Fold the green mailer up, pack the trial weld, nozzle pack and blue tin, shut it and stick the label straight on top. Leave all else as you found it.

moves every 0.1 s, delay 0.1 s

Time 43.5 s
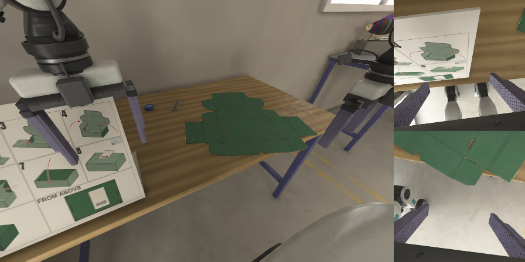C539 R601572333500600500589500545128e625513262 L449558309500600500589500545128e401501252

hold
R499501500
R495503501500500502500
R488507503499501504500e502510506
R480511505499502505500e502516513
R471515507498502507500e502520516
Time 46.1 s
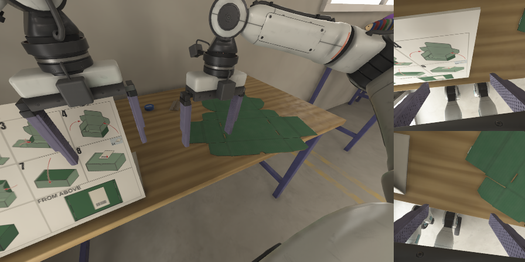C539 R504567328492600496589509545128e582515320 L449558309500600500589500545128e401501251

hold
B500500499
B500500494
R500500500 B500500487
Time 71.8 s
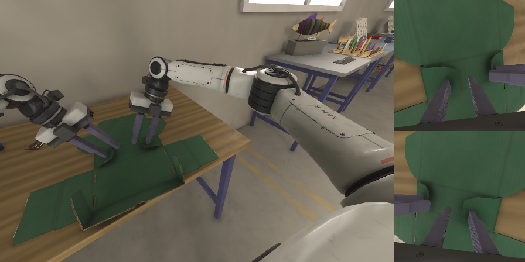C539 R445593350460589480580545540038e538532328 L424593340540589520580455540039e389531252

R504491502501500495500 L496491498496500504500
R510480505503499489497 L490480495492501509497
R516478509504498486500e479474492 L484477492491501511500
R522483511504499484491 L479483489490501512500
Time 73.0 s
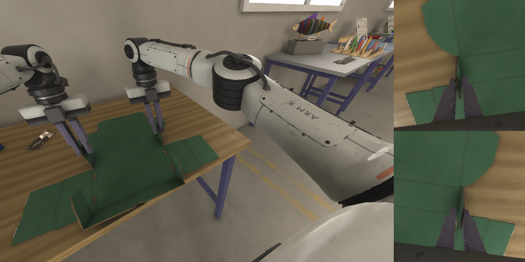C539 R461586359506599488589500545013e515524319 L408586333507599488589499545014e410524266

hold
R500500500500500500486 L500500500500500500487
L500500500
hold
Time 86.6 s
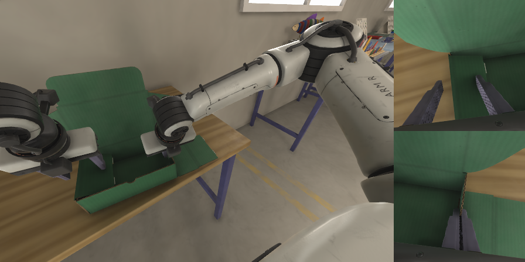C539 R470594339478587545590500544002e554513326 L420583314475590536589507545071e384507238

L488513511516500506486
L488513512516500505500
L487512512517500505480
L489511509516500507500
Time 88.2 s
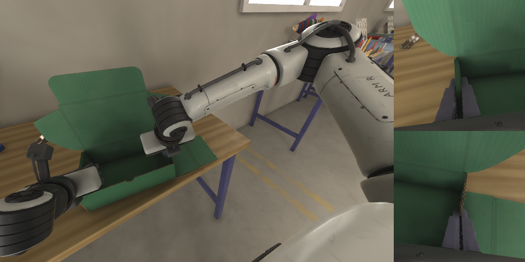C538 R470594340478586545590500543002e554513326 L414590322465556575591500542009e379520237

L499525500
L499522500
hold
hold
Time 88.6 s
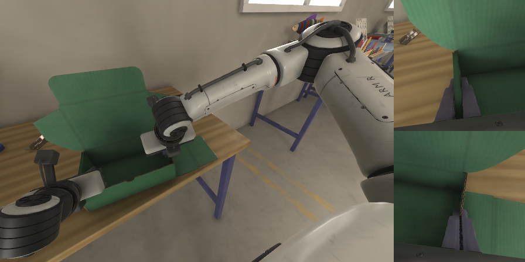C538 R470594340478586545590500543002e554513326 L414594321465557574591500543010e379521238

hold
hold
hold
R499501501500500500500
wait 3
R499501501500499500528 L498508501502498502490
R499501501500499500536 L499503500
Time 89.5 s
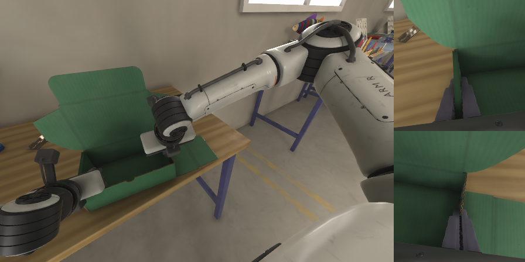C538 R470594340479586546590500543002e554513326 L414595321466559573590499543010e379521238

L500502500
hold
hold
hold
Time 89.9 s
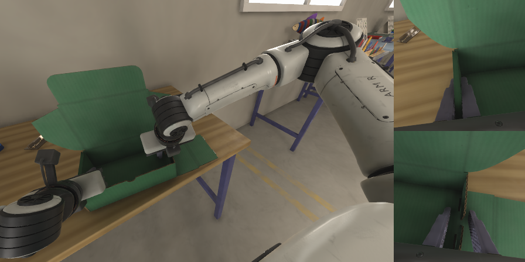C539 R470594340478586545590500543038e554513326 L414595320465558573590500544009e380521238

hold
R501497500499500500500
R503476498494500499500
R508455497488500499482
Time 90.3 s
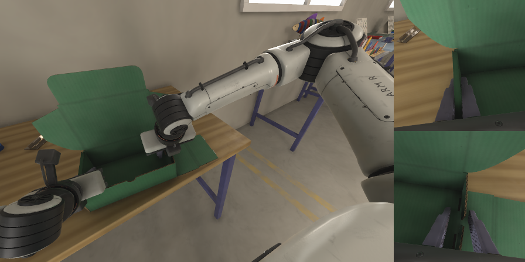C539 R470594340478587545590500543038e555512326 L414595320465558573590500544009e380521238

R521454502483500501500
R536466510480499502462
R547482517479498503500
R552495520480498504500e549521490 L498503501502499500500
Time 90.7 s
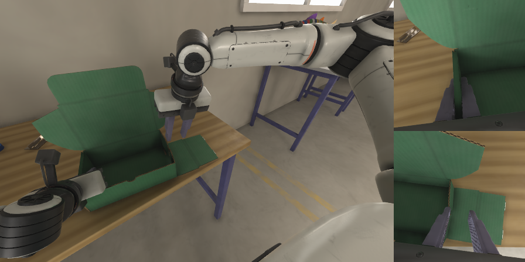C539 R482575342476595520589514543028e570510322 L414595320465559573590500544009e380521238

R554508523483498504500e544522488
R552518524487498504500e536522488 L498502501502498500500
R545527522490498505500 L498502501503499498500
R537533518491498506500 L498502501504499497500
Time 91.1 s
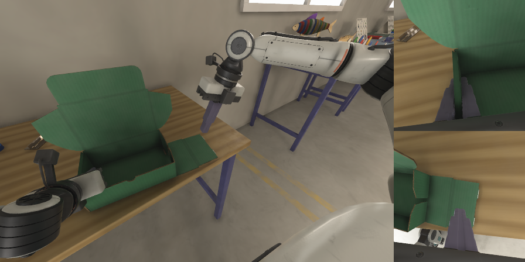C539 R505579351468595496586530540000e590520317 L414595320465559573590498544009e379521238

R520540510493499506500 L498502500503499497500
R502542502496500506500 L498502500503499497500
R490528495498500504500 L498502500503499498500
R486508493
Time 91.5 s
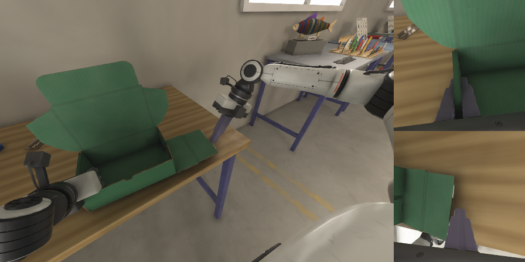C539 R511596354460590486582542538000e596529315 L414595320468559575589492544009e377522235

R486490494 L499502501500499503500
R488478495 L500503501499499506500
R485471493e493487503 L500502501500500506500
R482470491500500500510e492485503 L500502501501500503500
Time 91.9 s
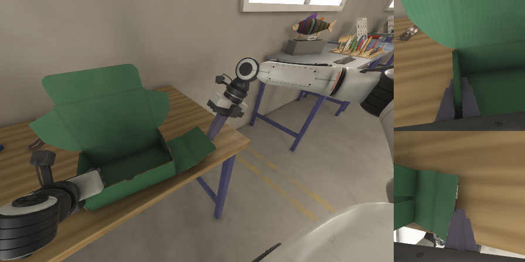C539 R506590352459590487582543538000e594529316 L414595320465559573589498545009e378522237

R481470490500500499507 L500503502501500502500
R479472490501500498510
R477474489501500497500
R478477489501500497500
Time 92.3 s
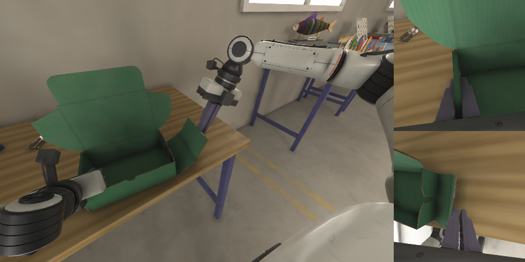C539 R498578348461591488583540539004e589523318 L414595320464559572590500545009e380521238

R486486493501500498500
R494496498
hold
hold
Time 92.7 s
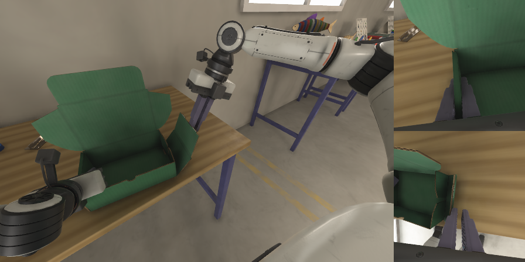C539 R493573345464593489584537539010e584519320 L414595320464559572590500544009e380521238

hold
hold
R490494496503500494519
R479488491506500489540
R473488488506500487540e458473506 L499502501
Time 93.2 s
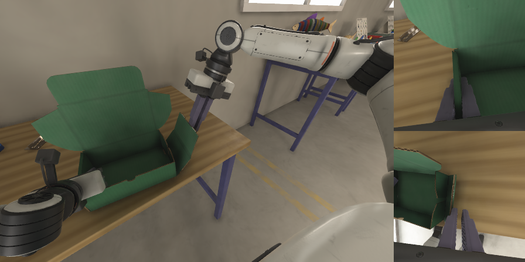C539 R493573345465593489584537539010e581517320 L414595320464559572590500544009e379521238

R473492488506500488540e456474503
R473497487506500489526
R473503487506500490522
R475511488510501492500
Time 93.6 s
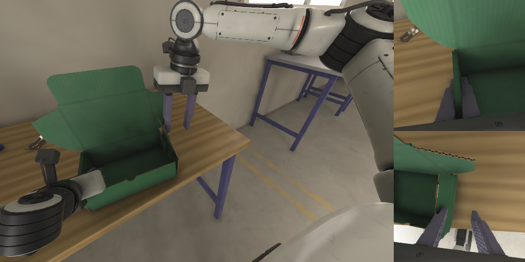C539 R481568340483599498589516542050e563507323 L414595320464559573590499544009e380521238

R477518490515501495500
R483522495518500498500
R489524500519499501500
R493523505518499504500e495495497
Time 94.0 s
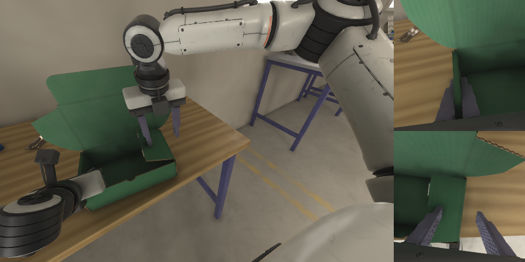C539 R470575335495598520591496542072e549502322 L414595321464559573590500544009e380521238

R495520509516499507491e500498499
R496517513514499508500e504501501
R497515515514499509481
R497514515514499510500
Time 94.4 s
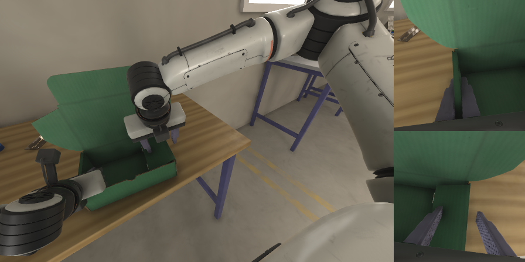C539 R468583339486589544591494542072e548501321 L414595320464559572589500545009e380521239

R498513516514500510486
R498513517514500510500
R499512517515500510481
R499511513515500509500
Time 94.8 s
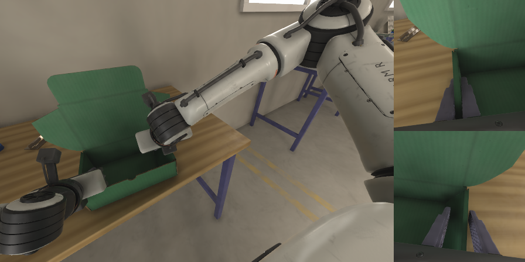C539 R466588345473574561591499542039e549506323 L414595321464559572589500545009e380521239

R501511511514501507490e488516505
R501509508509502503490
R501509506503502499490
R501509506500502498491
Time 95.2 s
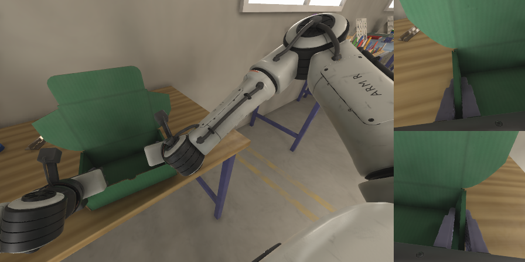C538 R465590348463557573590502544018e547511325 L414595321464559572589500545009e380522239

R501509505500503497493
R501508504
hold
R500508504499503497495
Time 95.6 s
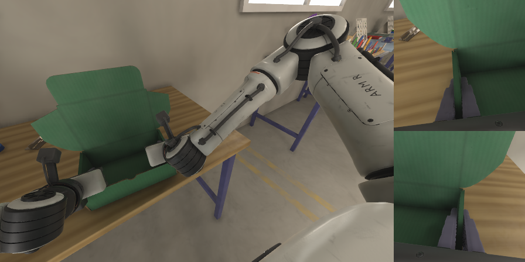C538 R465590348462556574590502544011e548511325 L414595321463559572589500546009e380522239

R500505502499503498495
R500500501499503498495
R500497500
R500497500
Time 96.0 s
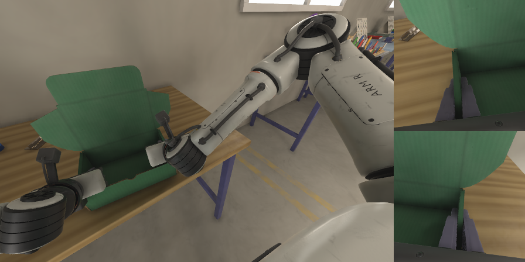C539 R466590348462557573589501545009e548511325 L414595320463559572589500546009e380521239

hold
hold
R500504501499503500508
R500508500
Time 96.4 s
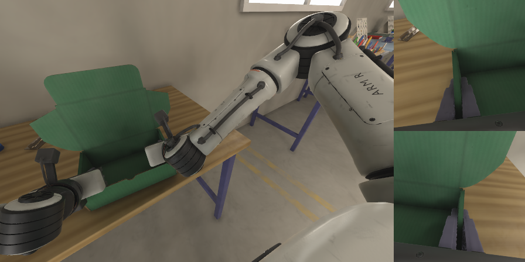C539 R466589348463557574590500544009e548510325 L414595320464559572589499545009e380521238

R500511500
R500514501
R500517501499502499500
R500518501
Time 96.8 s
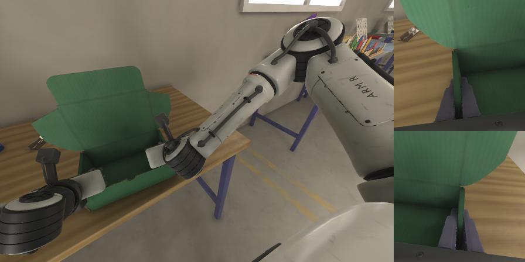C539 R466591348463557574590501544009e548512326 L414595321464559572589500545009e380521239

R500518501
R500517501
R500516502
hold
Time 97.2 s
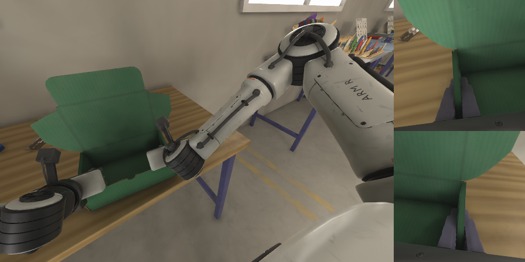C538 R466595347464559572590501544010e547514326 L414595321464560572589500545009e380522239

R499513503
hold
R499511503504502501490
R500506502 L500500502
R499500503 L499499504
R494498513 L494498514
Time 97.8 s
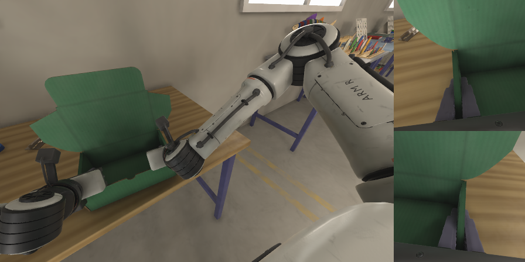C538 R466595347464560571590501544010e547514326 L414595320464560572589500545009e380521239

R487497525503502501500 L488497525
R484498530 L486498529
R485497529e493501500 L486497529
R486497527e490500499 L487497528500500500500
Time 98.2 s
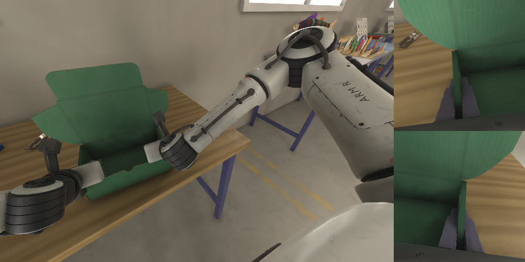C539 R462594355464558573590500544009e547515326 L410594329464557573590500545009e380522239

R487498526e491503500 L488498526
R488500524e490504500 L489500524
R489501522 L490501522
R489503521 L490502521
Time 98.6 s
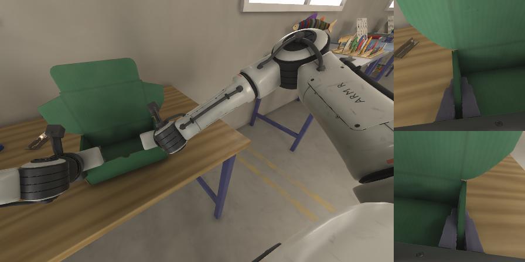C539 R456594366464558573590500544009e544516326 L404594340464557574590500544009e382522241

R489503521 L490502521
R489504521 L490503521500500500500
R490504520501503501527e486506499 L491504520500500500527
R494504513 L495504513
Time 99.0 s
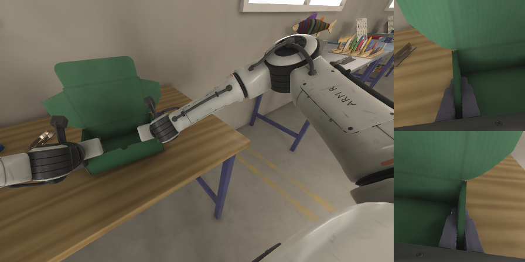C539 R452595375464559573590500544009e541518327 L399594349464558573590500544009e384523245

R497504506502502501500
L500503502
hold
hold
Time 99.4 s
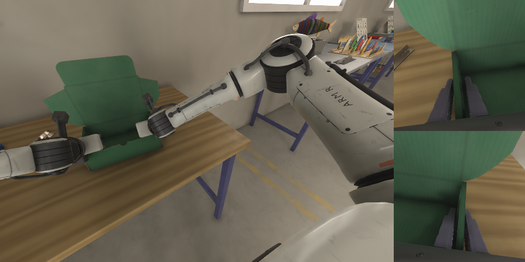C539 R450594378465559573590500543028e540518326 L398594352465559573590500544035e385523246

R500501501501501500504 L499499500501499501504
R502480498497500498500 L500479497497499499500e502481497
R506456494493498496500 L501455491493498497500
R512443486489498494500 L503442482489499495500
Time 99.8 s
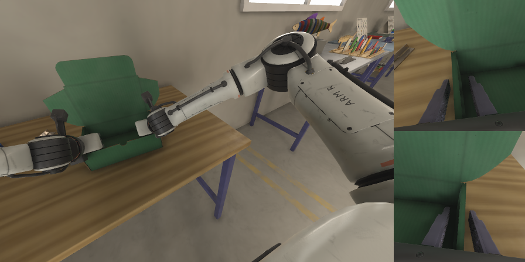C539 R451591378466561571590500543040e541515325 L398592351465561571590500544040e385520245

R516450482487499493500 L505448478486500493500
R510471487491500495500e509479491 L504469485490500495500
R504491495e501491496
R500501500499500499500e498498499
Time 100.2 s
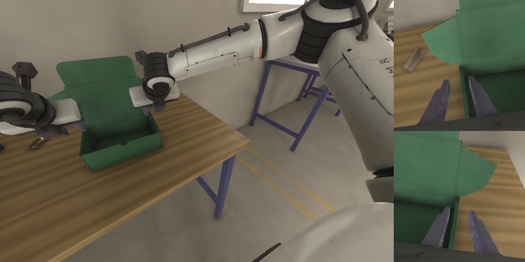C539 R455571372469573560589500545040e548502321 L400571344470574560589500545040e385506239

L499500501
L500499500
hold
hold
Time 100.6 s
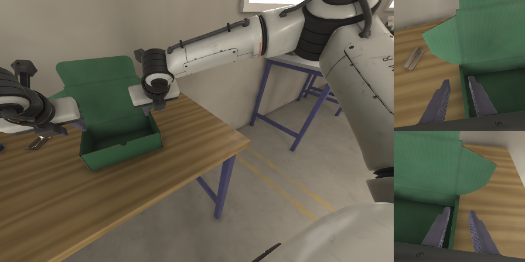C539 R455571372470574560589500545040e548501321 L400571344470574560589500545040e386506238

R506482488 L500476500
R512464477 L500452500
R516456472 L501441499
R515458472e518478485 L500444500
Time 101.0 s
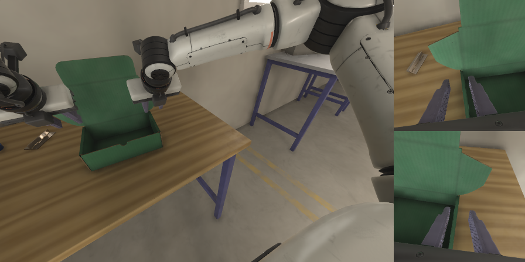C539 R457566368469574560589500545040e552497319 L400564344470574560589500545040e387502236

R514459473e517478483 L499445501
R514458472e516480484 L500448500
R515457472e516482484 L501468500
R514461474e514485485 L500490500
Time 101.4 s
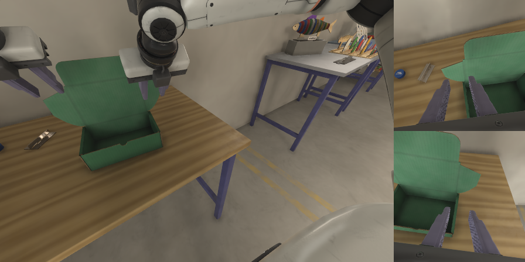C539 R464544355469574560589500545040e560488312 L400536344470574560589500545040e391494235

R508477484
hold
hold
hold
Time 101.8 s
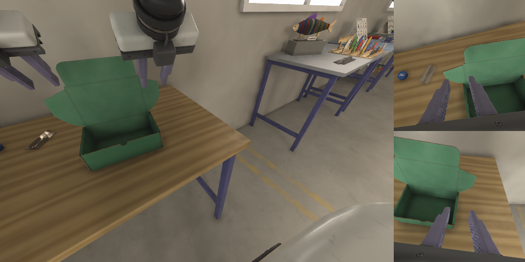C539 R468533347469574560589500545040e564484308 L400533344470574560589500545040e391493235

R500499500 L500499500
R501495500e500494500 L500495500e501493499
R500487500e500486500 L500487500e500485499
R500480500e500480500 L501480500e500480500
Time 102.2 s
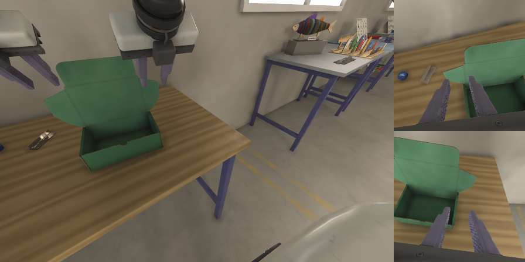C539 R468533347470574560589500545040e564484308 L400533344470574560589500545040e391493235

R500477500e500479500 L500478500e500479500
R500479500e500479500 L500480500e500479500
R500485500e500483500 L500485500e499483500
L500493500e499492500
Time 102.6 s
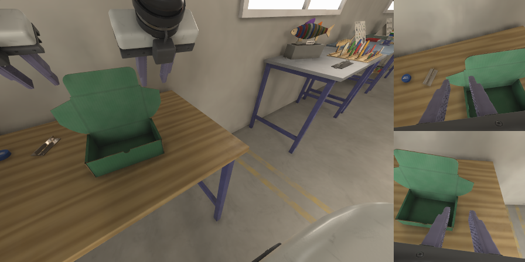C539 R468533348470574560589500545040e564484308 L400533344470574560589500545040e391493235

Le500499500
hold
hold
hold
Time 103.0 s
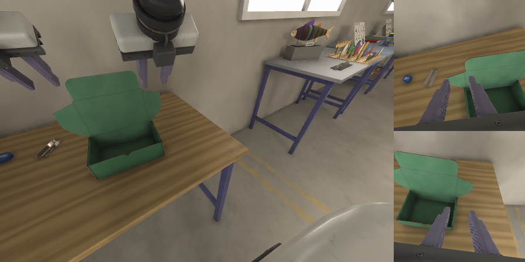C539 R468534348470574560589500545040e564484308 L400534344470574560589500545040e391493235

hold
B500500505
B500500514
B500500524
